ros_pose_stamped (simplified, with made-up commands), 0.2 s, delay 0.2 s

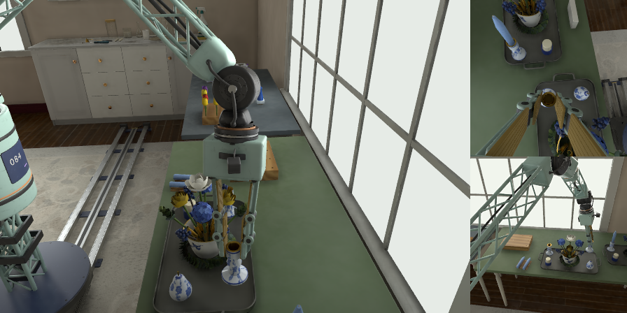R 864 -519 154, -6 -24 -97, -97 24 0, 32. Base. Camera 847 -1096 689, 4 88 -48, 100 -6 -3
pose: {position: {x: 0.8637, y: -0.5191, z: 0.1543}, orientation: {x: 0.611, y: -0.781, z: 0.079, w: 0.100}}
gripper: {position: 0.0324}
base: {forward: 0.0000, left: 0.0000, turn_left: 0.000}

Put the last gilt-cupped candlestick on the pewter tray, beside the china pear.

pose: {position: {x: 0.8536, y: -0.5246, z: 0.1133}, orientation: {x: 0.594, y: -0.794, z: 0.079, w: 0.107}}
gripper: {position: 0.0259}
base: {forward: 0.0000, left: 0.0001, turn_left: 0.000}
